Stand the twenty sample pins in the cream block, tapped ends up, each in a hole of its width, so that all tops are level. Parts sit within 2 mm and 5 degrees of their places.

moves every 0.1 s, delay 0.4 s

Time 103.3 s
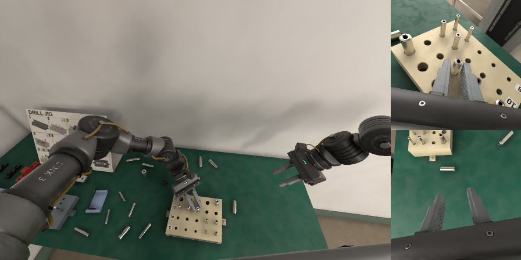C547 R572630313442582495492500600036e651553272 L500665296546552428416499446018e425581321

R456538533504538504500 L463476504522511482500
R455538534506543507500 L454477502532516475512
R457537534507544510500 L449478501539519472500e431464484
R459536533507542512500 L449481500540521473500e429476475
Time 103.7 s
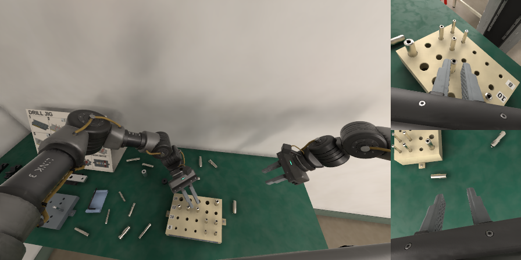C547 R563639319443582504505499600036e648556279 L496658299547553429415505447018e420576322

R462535530506535513500 L447483501542524476500e429481467
R466531526505526511500e464557513 L447485501542526479500e433484461
R474524519504515506500 L446485501543527482500e436485455
R481516513 L444485500544529484500e438485449
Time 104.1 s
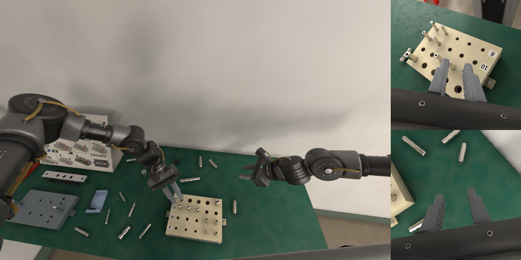C547 R546654333447575540557496582036e641571290 L478649300553565445416550479029e399562319

R490508507 L442485499544529488500e440489440
L440484499544530491500
L437484499542529495500
L436483499540529497500e455495419
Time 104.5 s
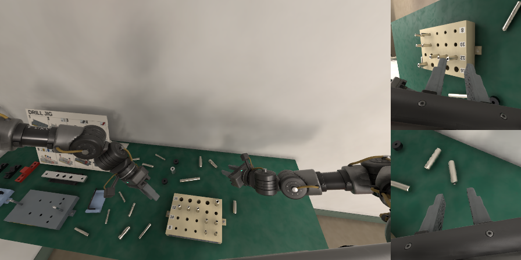C547 R533665341454566559579500561036e627592296 L457643300557576468437565541030e372555304

L440483499533524499500e465499422
L445484499526519501500e476501431
L459487499515511501500
L472491500
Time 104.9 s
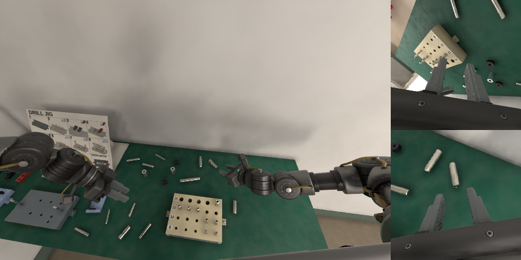C547 R532667343454566560579500561036e624595298 L433637300558581492470530590030e350550278

L486495501
hold
R500500500
hold
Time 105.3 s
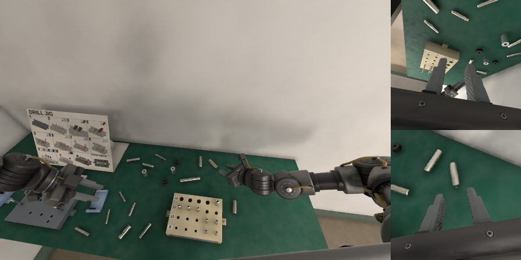C547 R532666343455566560579499561036e625595298 L413630299557582505491500600030e339550250

hold
R491510510500500501492
R483521519
R480525523
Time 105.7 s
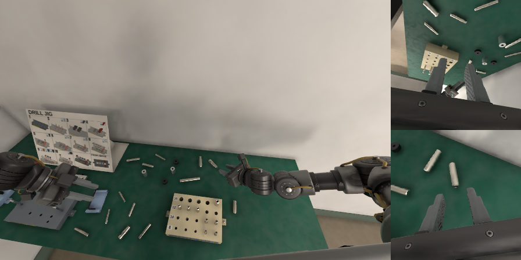C547 R532667343455566560579500561036e624595298 L411630299557582505491500600030e339550247

R484521520
R489515514
R494509508
R498504503
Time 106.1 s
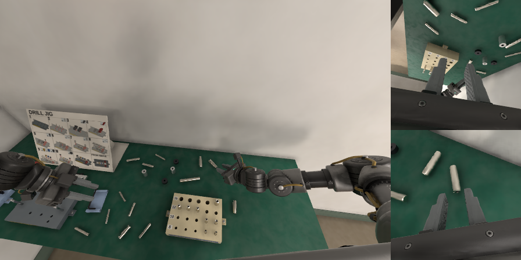C547 R527672348454565560579500561028e620597300 L411630299557582505491500600030e338550247

R499501502500500500472
hold
R500500500
hold
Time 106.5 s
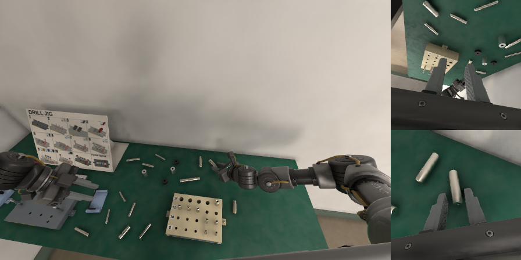C547 R524677353454565560579500561028e614601303 L411630299557582505491500600030e339550247

hold
hold
hold
R497487497498500500500
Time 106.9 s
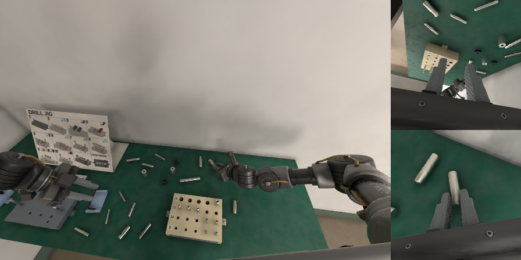C547 R523677353454565560579500561015e613602304 L411630299557582505491500600030e339550247

R492475492495501500500
R483466486486502501500
R476467479477503502500e487467532
R474468476472504502500e474461540 L499500500
R473473473467506499500
R472477471463508497500
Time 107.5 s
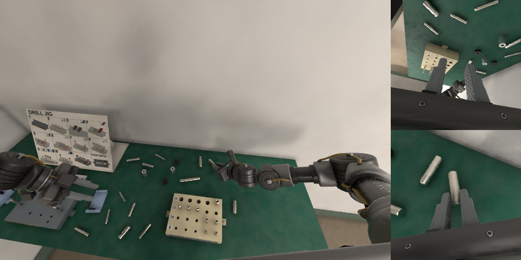C547 R523675352454566559580501561015e614599305 L411630299557582505491500600030e339550247

R470480467460510494500
R467481461455513490500
R463483457452514485500
R461485455450515481500e417482521
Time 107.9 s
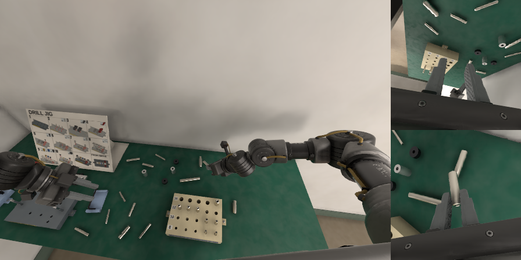C547 R512661342455582535582524551015e606586318 L411630299557582505491500600030e339550247

R461489455453514478500e411481514
R463493458458512476500e408481505
R468499465467509478500e415491496
R477506477480506486500e441503492
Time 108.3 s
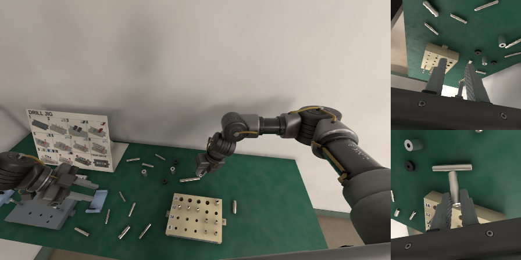C547 R502655330465593495590535524015e581577331 L411630299557582505491500600030e338550247

R486510487491503494500e468507493
R495507494e488506497
R500502499500500500500
R501500500
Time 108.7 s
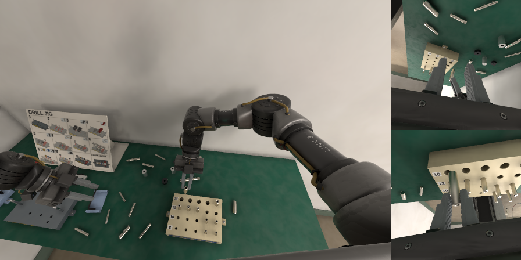C547 R487652313487582444599510491015e548571333 L411630299557582505491500600030e339550247

R500500500
hold
hold
R500500500
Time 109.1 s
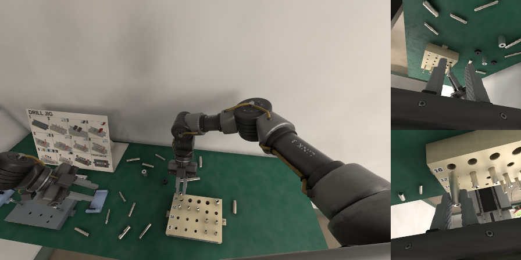C547 R482655308491575435599500487015e539573331 L411630299557582505491500600030e339550247

R500503500
R500505500
R499506500
R499505500
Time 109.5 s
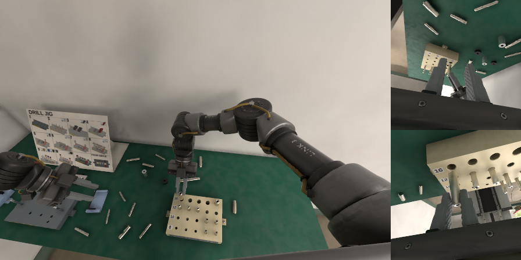C547 R482655308492576435599500487015e540573331 L411630299557582505491500600030e339550247

R500505500
R501506500
R500506500
R500506500
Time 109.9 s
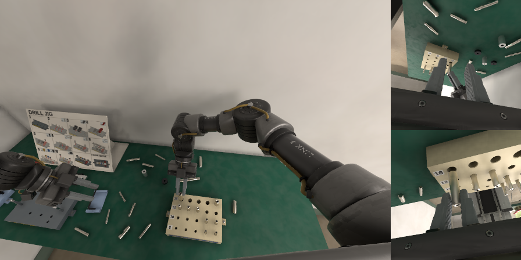C547 R482656308492576435599500487015e539574331 L411630299557582505491500600030e339550247

R500505500
R500506500
R500505500
R500506500
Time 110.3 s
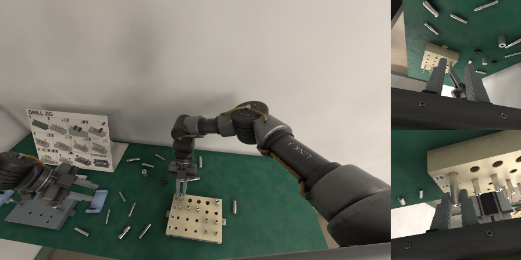C547 R482659308492576435599500487015e538575330 L411630299557582505491500600030e339550247

R500506500
R500506500
R500505500
R500505500
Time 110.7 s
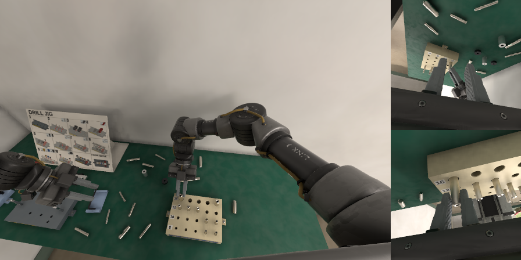C547 R482661308492576435599500487015e537576330 L411630299557582505491500600030e339550247

hold
hold
R500500500500500500500
hold
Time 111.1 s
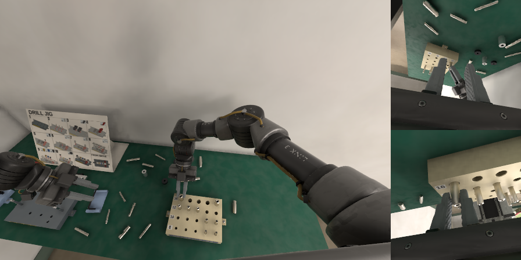C547 R482663308492576435599500487015e536578329 L411630299557582505491500600030e339550247

hold
hold
hold
hold
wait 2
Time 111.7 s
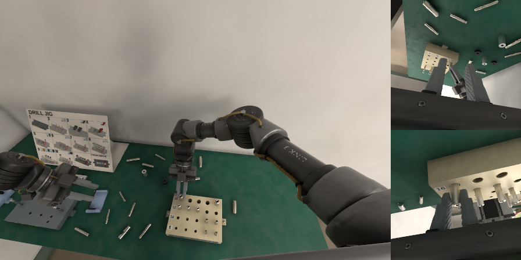C547 R482664308492575435599500487015e536578329 L411630299557582505491500600030e339550247

hold
R500500500500500500510
R500500500500500500507
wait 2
R501495501 L500504498499498501500
R501486505 L499514493497493503500
R505479507501499502500 L498523489494484506500
R514476506503496506500 L496528488490472509500
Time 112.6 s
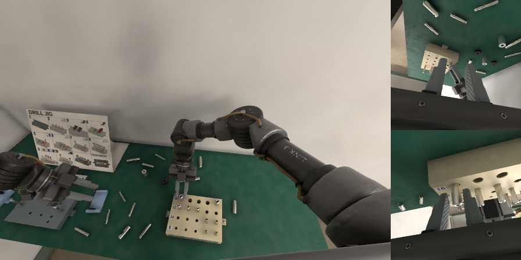C547 R482664308492575435599500487023e535578329 L411630299557582505491500600030e339550247

R528476505507490514500 L495528488487462512500
R543475504512482525500 L495525489487457512500
R553476504517476532508 L496522491490456512500
R557478502521472534500 L496521492493456511500
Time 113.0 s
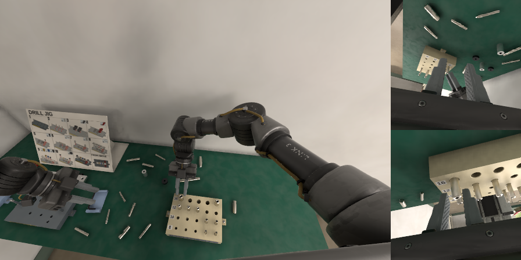C547 R482661310492575435599500487022e537575330 L410633298555583506485503599030e339552247

R558480501524470533500 L495522491495455510500
R558483500526470531500 L493522490498454508500
R559484501528470529500 L493523489500455507500
R561485501529470526500e586484458 L494523489502459506500e517524539
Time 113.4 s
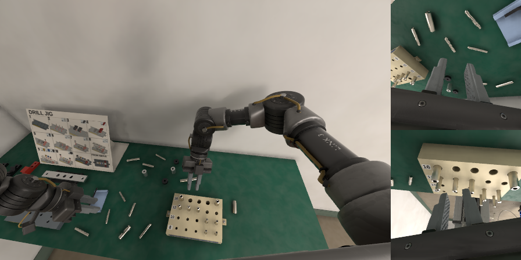C547 R494651311484580442597524506022e565568335 L408644293536592515438512578030e340554250

R562486500530470522500e581485449 L496523490503467505500e517529534
R561487500530472519500e575488441 L498520490503480503500
R561486500529474516500 L498516492502490501500
R562485500528475514500
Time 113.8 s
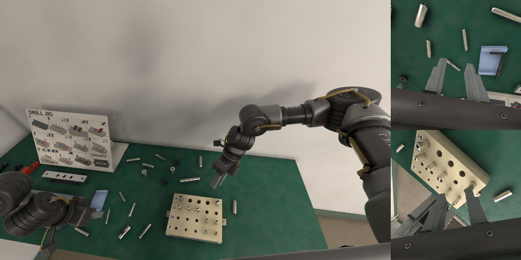C547 R520643312464586463562551560030e602561327 L406654289509596525402504519030e343559262

R558485499525479511500
R555486500521483508500
R547488500515488505500
R535491500
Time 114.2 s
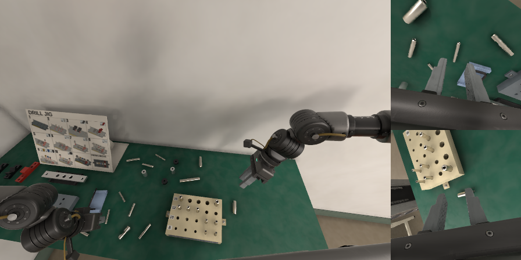C547 R544638313450585483519530593030e633556304 L404662285496596529401500487030e347569269

R521494500502498500500
L499501500
hold
hold
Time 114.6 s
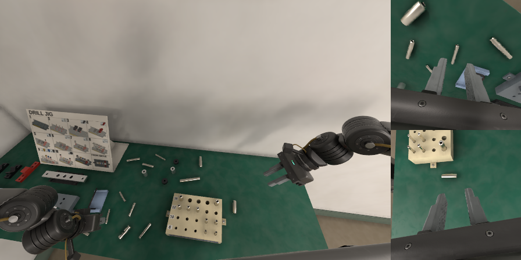C547 R564632313443582494495504600030e649554278 L404663285496596529401500486030e347569269

R501500500
L500501500500500500490
L500514504
L500530509
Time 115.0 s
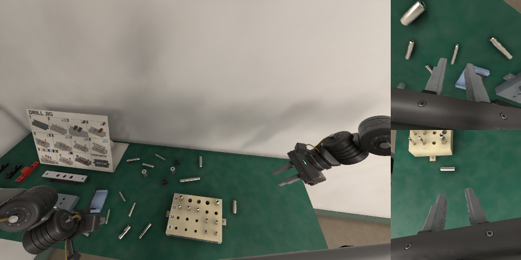C547 R572630313443582495492500600030e652553272 L404663285496596529401500486030e347569268

L498536511
L498531510500500500500
L499522507
L501515504
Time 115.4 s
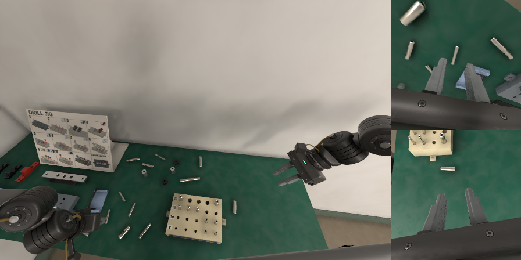C547 R572630313443582495492500600030e651553273 L404665286496596529401500486024e347570268

L501507502
L500503502500500500480
hold
hold
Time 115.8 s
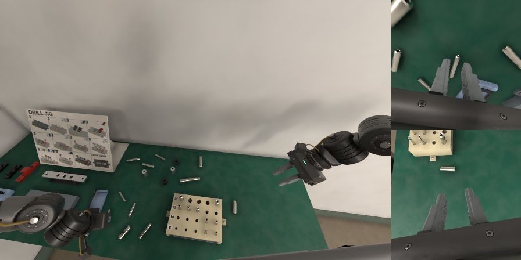C547 R572630313443582495492500600030e652553272 L404676289496596529401500486020e348578265

hold
hold
hold
hold
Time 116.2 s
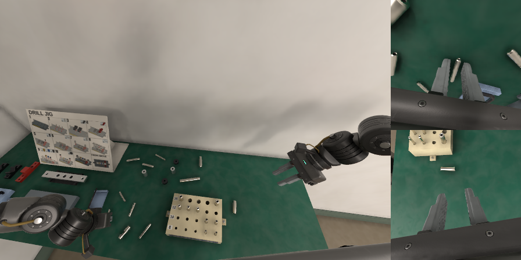C547 R572630313443582495492500600030e651553273 L404679290496596528401500486013e348579266

hold
L505488499500500499500
L514476498498499498500e505488523
L529466497490497492500e517478545
L541465495480495487500e524470557
L551467493471493484500e529470556
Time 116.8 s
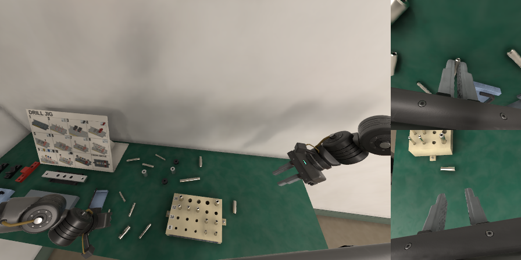C547 R572630313443582495492500600030e652553272 L404679290496596528401500486007e348579266

L557472491465492483500
L561476489462491483500
L564478489460491482500
L565482489459492483500
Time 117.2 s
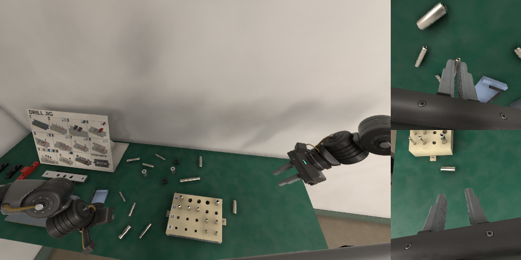C547 R572630313443582495492500600030e652553273 L414668289505598518402509482007e353572279

L566485491458493484500
L566488492457494486500
L565491493458495487500e553540526
L559497494462496489500
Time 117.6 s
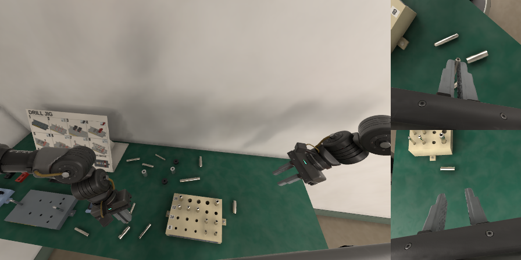C547 R572630313443582495492500600030e651553273 L437658285528592472408517464007e364566295

L549502495469498492500
L534508497481499495500
L521511498
L509509499498500500500
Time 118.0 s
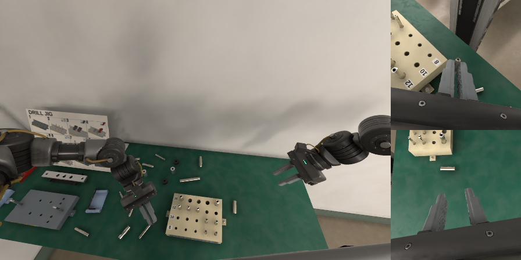C547 R572630313443582495492500600030e651553272 L463653282547556432415509449007e381578306

L502504499500500500500
hold
hold
hold
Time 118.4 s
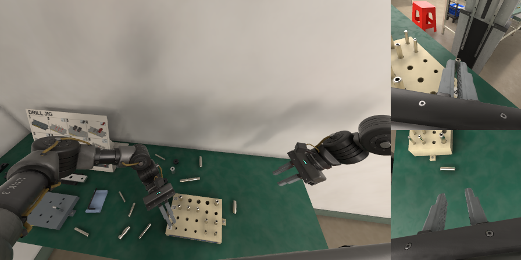C547 R572630313443582495492500600030e651553272 L478655281552529420416500446007e398591310

L500501500
L501503500
L501505500
L500506500
L500506500
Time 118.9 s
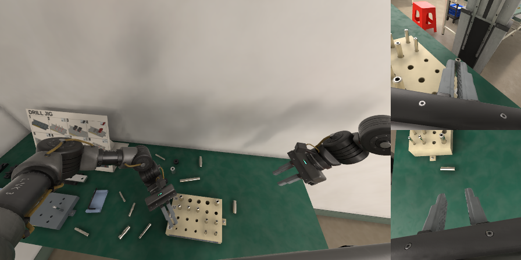C547 R572630313443582495492500600030e652553272 L478656281552529420416500446007e399591310

L500506500
L500505500
L500505500
L500506500
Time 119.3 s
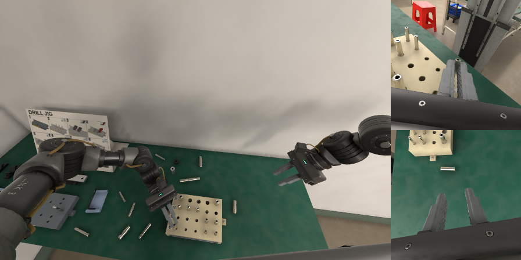C547 R572630313443582495492500600030e651553272 L479658281552529419416500446007e400592310

L500506500
L500506500
L500506500
L500506500
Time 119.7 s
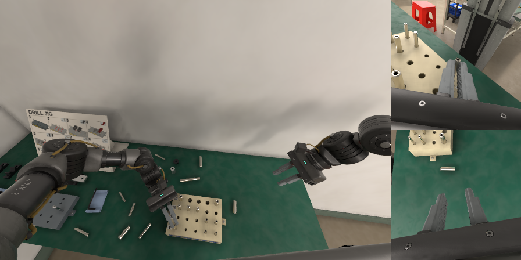C547 R572630313443582495492500600030e651553272 L479660281552529419416500446007e401593310

L500505500
L500504500
hold
hold
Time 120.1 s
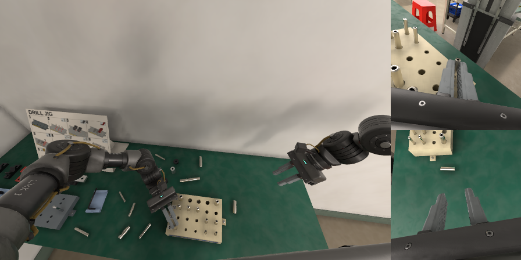C547 R572630313443582495492500600030e651553272 L479663281552529419416500446007e403594310

hold
L500501500500500501510
L500501500500500501507
hold
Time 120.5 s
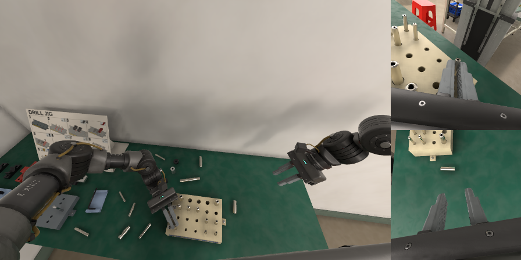C547 R572630313443582495492500600030e651553272 L479664281552529419416500446007e404595310

L500500500
L498495502
L495488507
L488484509498498503500
L480485508496495509500
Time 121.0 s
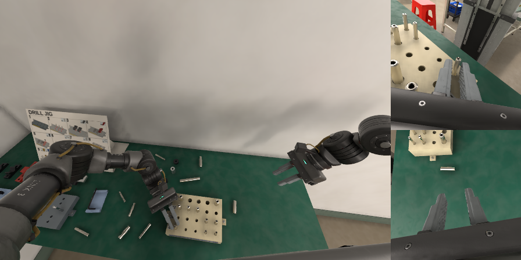C547 R572630313443582495492500600030e651553272 L479665281551530419416499446014e404595310

L470488505491490520500
L462492504486483532500
L457496502482477539516
L455499501481475541500e452490474
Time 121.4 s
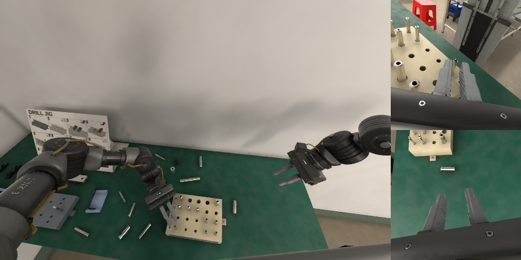C547 R572630313443582495492500600030e651553272 L476660283552530420417496445014e401592311

L455500501480473540500e456489474
L456501501479472539500
L457503500478470538500
L456504500477469536500
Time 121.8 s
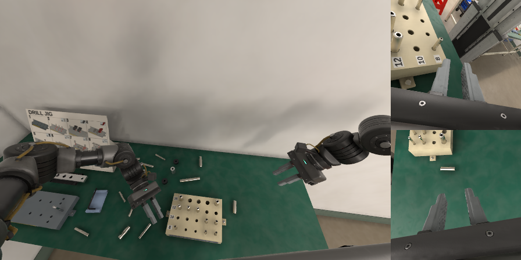C547 R572630313443582495492500600030e651553272 L461657285556539427444453432026e386589304

L455504501477467535500
L454504500477466533500
L454505500477465532500
L453505500477464530500
